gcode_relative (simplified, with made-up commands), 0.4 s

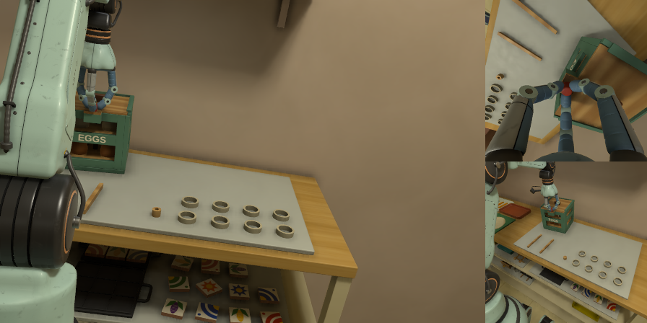R 509 47 196, 1 0 -100, 100 5 1, 11, tips 0 -12 146, 13 7 146, -12 7 146. Base. Camera -518 -192 488, 93 -13 -35, -7 -98 18

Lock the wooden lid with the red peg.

G91 G1 X0.0 Y0.0 Z0.0 A0.0 B0.0 C0.0 S21.5
M100 (thumb) 0.0 -19.6 6.5
M100 (index) 21.8 13.5 10.2
M100 (middle) -21.0 11.9 10.1
